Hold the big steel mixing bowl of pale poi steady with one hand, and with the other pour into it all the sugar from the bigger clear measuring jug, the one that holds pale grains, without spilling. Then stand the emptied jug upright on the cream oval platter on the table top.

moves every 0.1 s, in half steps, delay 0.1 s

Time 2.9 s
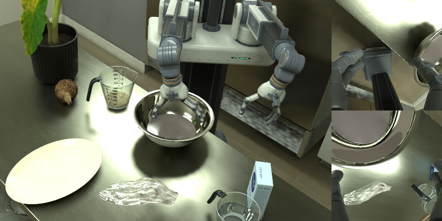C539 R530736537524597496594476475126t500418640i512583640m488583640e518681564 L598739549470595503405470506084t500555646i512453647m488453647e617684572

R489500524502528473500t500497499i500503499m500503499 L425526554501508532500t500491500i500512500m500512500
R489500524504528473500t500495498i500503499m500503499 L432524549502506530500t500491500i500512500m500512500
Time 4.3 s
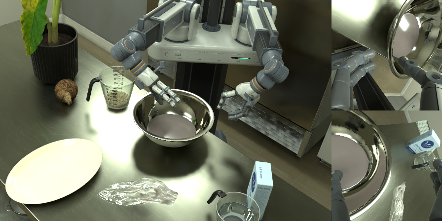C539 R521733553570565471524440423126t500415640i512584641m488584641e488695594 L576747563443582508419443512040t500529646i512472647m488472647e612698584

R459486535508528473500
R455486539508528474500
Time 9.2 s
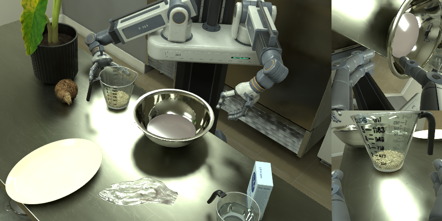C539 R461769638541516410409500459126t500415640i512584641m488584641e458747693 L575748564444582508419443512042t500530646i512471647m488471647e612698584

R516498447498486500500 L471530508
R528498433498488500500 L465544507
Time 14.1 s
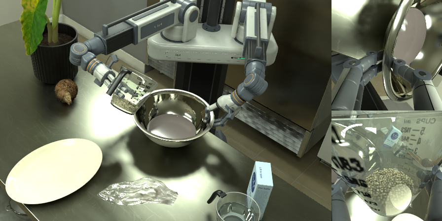C539 R488731560582528449475439425110t500438647i512568648m488562648e454712612 L562764566444582508419443512000t500508645i512494646m488494646e601712586

R589504436479476509500
R586512437479478507500
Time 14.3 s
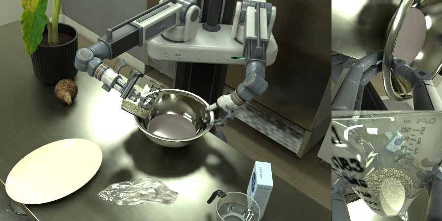C539 R497731554585528456484433427110t500438647i512568648m488562648e459712603 L562764566444582508419443512000t500508645i512494646m488494646e601712586

R576516442479482507500
R561516450479488505500
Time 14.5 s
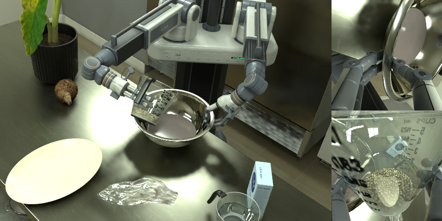C539 R506733547588527461492428431110t500438647i512568648m488562648e465714594 L562764566443582508419443512000t500508645i512494646m488494646e601712586

R542514467482494505500
R522508483486498504500 L503498504
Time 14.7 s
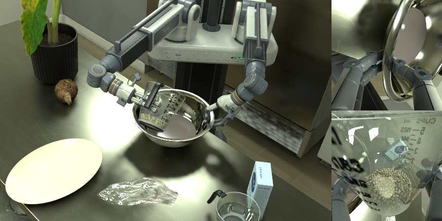C539 R512735542589526462496423437110t500438647i512568648m488562648e469716588 L562764566443582508419443512000t500508645i512494646m488494646e601712586

R509500495
R502496502496500501500
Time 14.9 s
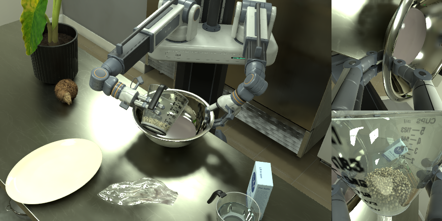C539 R513736541589526462497420440110t500438647i512568648m488562648e471717586 L562764566443582508419443512000t500508645i512494646m488494646e601712586

R501496504
hold
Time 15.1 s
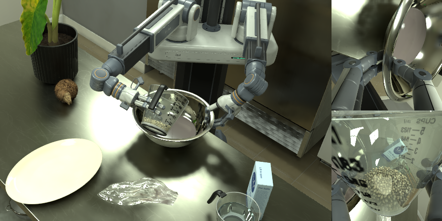C539 R514736541589526462497420440110t500438647i512568648m488562648e472718586 L562764566443582508419443512000t500508645i512494646m488494646e601712586

hold
hold
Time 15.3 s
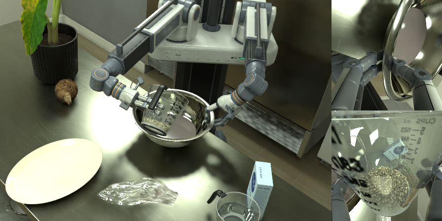C539 R513737541589526462497420440110t500438647i512568648m488562648e472718586 L562764566443582508419443512000t500508645i512494646m488494646e601712586

hold
R501494504
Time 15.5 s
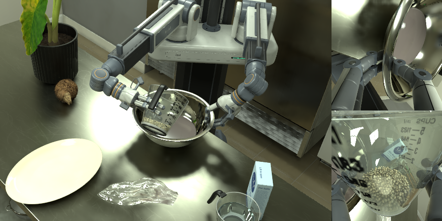C539 R513737541589526462497420440110t500438647i512568648m488562648e472718586 L562764566443582508419443512000t500508645i512494646m488494646e601712586

hold
hold
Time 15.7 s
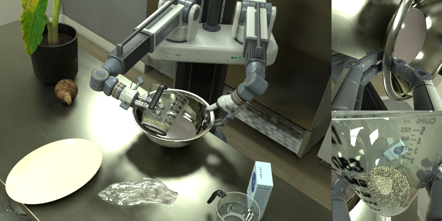C539 R513736541589526462497420440110t500438647i512568648m488562648e472718586 L562764566443582508419443512000t500508645i512494646m488494646e601712586

R503496504
hold
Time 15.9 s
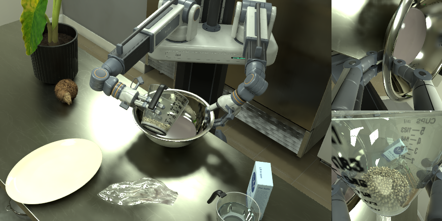C539 R513736541589526462497420440110t500438647i512568648m488562648e472718586 L562764566443582508419443512000t500508645i512494646m488494646e601712586

hold
R501496504492500503500
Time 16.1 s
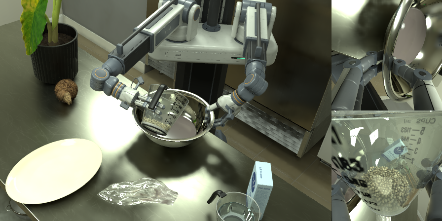C539 R514736541589526462497420440110t500438647i512568648m488562648e472718586 L562764566443582508419443512000t500508645i512494646m488494646e601712586

R501498506487500506500
R503500510477500509500
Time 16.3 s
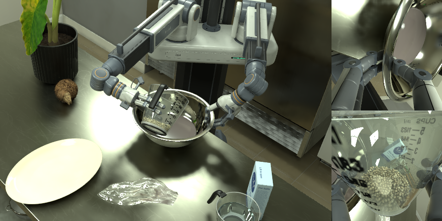C539 R514737541588526461498418443110t500438647i512568648m488562648e472718587 L562764566443582508419443512000t500508645i512494646m488494646e601712586

R506502513472500512500
R506502515468500513500
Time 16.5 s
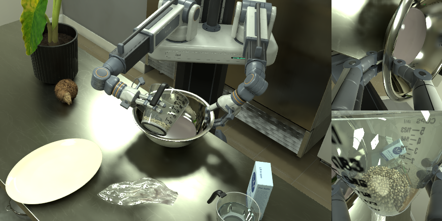C539 R514737542587525459501413450110t500438647i512568648m488562648e472718588 L562764566443582508419443512000t500508645i512494646m488494646e601712586

R507498519466500515500
R507484521466500515500
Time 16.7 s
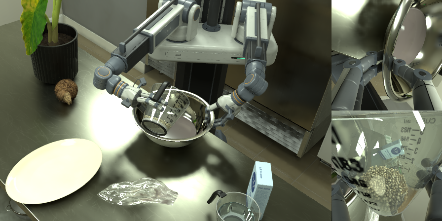C539 R514738543586525456506409460110t500438647i512568648m488562648e474719591 L562764566443582508419443512000t500508645i512494646m488494646e601712586

R509470523466500513500
R511464523466500513500
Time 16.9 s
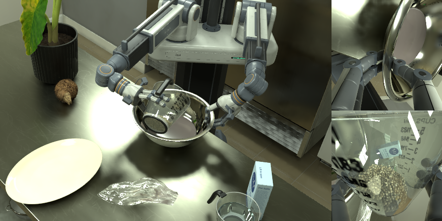C539 R515736545585524453511405471110t500438647i512568648m488562648e475719595 L562764566443582508419443512000t500508645i512494646m488494646e601712586

R512466527464500516500
R512468528464500516500t500530500i500477503m500477501
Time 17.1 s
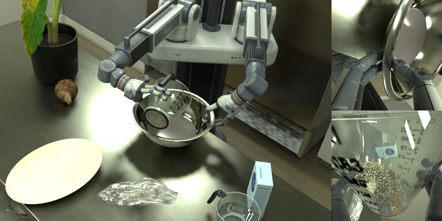C539 R516733547584522450516403483110t500438647i512568648m488562648e477717598 L562764566443582508419443512000t500508645i512494646m488494646e601712586

R513468530466500513500
R513470530466500513500
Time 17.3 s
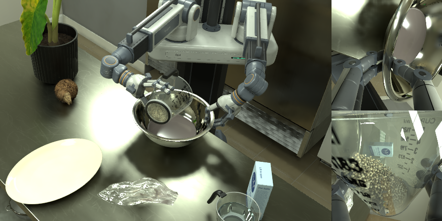C539 R517730550582520447521402496110t500437646i512566648m488561648e479715603 L562764566443582508419443512000t500508645i512494646m488494646e601712586

R513474530466500513500t500532500i500477503m500477501
R513476530466500513500
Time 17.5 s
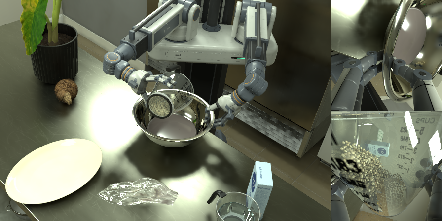C539 R518727553581517445526404508110t500437646i512566648m488561647e481714607 L562764566443582508419443512000t500508645i512494646m488494646e601712586

R513478530466498513500
R513482532466498513500
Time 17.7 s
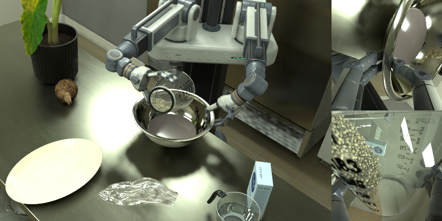C539 R520725556581514443530407519109t500436646i512566648m488561647e483714611 L562764566443582508419443512000t500508645i512494646m488494646e601712586

R513486530470500513500
R512488527475500510500
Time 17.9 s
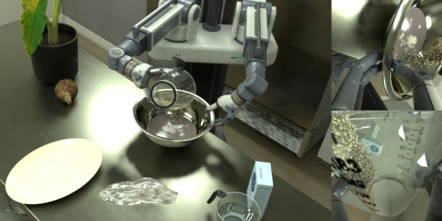C539 R521724559580511442535411531109t500437646i512566648m488561647e484714615 L562764566443582508419443512000t500508645i512494646m488494646e601712586

R509490519481500509500
R506494511
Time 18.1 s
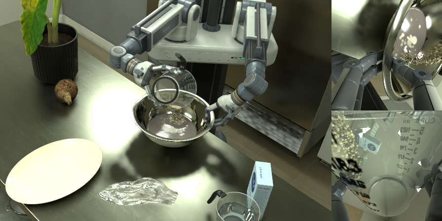C539 R522723561580510441537415536109t500437646i512566648m488561647e486714618 L562764566443582508419443512000t500508645i512494646m488494646e601712586

hold
hold
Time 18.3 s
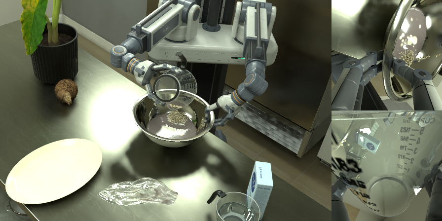C539 R522723562580509440539417540109t500437646i512566648m488561647e487714619 L562764566443582508419443512000t500508645i512494646m488494646e601712586

R500496502
hold
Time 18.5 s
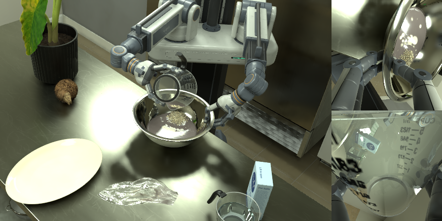C539 R522723562580509440539417540109t500437646i512566648m488561647e487714619 L562764566443582508419443512000t500508645i512494646m488494646e601712586

hold
hold
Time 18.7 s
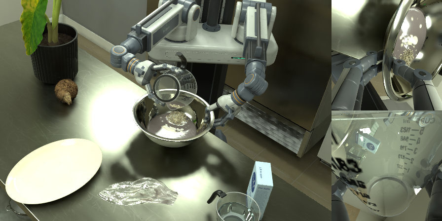C539 R522723562580509440539417540109t500437646i512566648m488561647e487714619 L562764566443582508419443512000t500508645i512494646m488494646e601712586

hold
R500498498504500497500 Lt500483491i500511495m500511495
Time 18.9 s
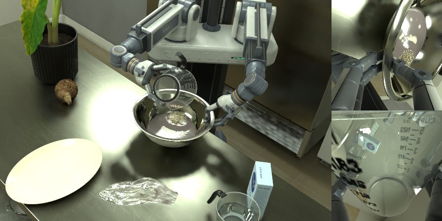C539 R522723562580509440539417540109t500437646i512566648m488561647e487714619 L562764566443582508419443512000t500508645i512494646m488494646e601712586

R497500492509500495500 Lt500496498i500503499m500503499
R494502485517500493500 Lt500501500i500499500m500499500
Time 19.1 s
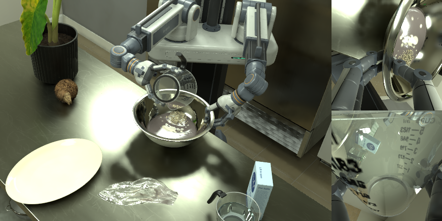C539 R522723561580509441538416538109t500437646i512566648m488561647e487714619 L562764566443582508419443512000t500508645i512494646m488494646e601712586

R491504479525500490500 Lt500502500i500498500m500498500
R490508475530500487500 Lt500503500i500497500m500497500
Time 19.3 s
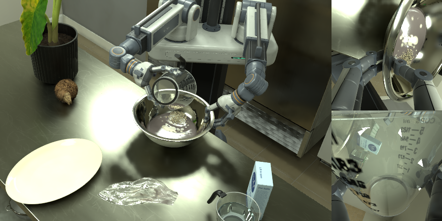C539 R521723559580511441536412532109t500437646i512566648m488561647e486714617 L562764566443582508419443512000t500510645i512493646m488493646e601712586

R488510473534500485500 Lt500505500i500494500m500494500
R488498472534500485500 Lt500514499i500485500m500485500
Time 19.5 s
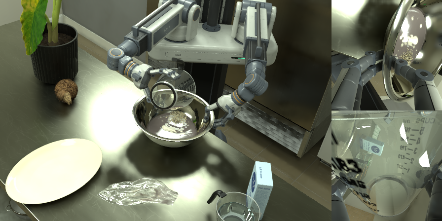C539 R520725557581514443531408522109t500437646i512566648m488561647e484714614 L562764566443582508419443512003t500512645i512491646m488492646e601712586

R484486472534502485500 Lt500518500i500481501m500481501
R473486472534508485500
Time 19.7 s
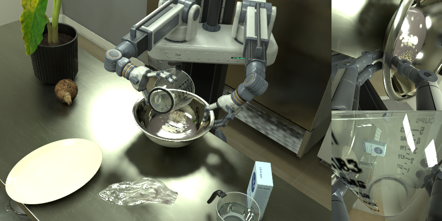C539 R518725553582516445526404510109t500437646i512566648m488561647e482713610 L562764566443582508419443512018t500519645i512484646m488484646e601712586

R461498471532512483500 L502494502
R451508471528518482500 L508486501i500496500m500496500
